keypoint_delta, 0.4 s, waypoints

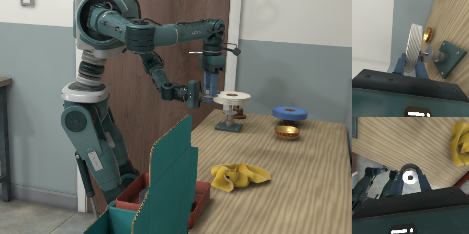R 132 336 1616, 1 100 0, 36 0 -93, 36. L 188 430 1938, 97 -1 -26, 1 100 0, 25. Base. Camera 559, 1 26 97, 100 -4 0

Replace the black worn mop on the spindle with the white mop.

R500499500512500466486500534 L497508503500474499500523499 B500500500
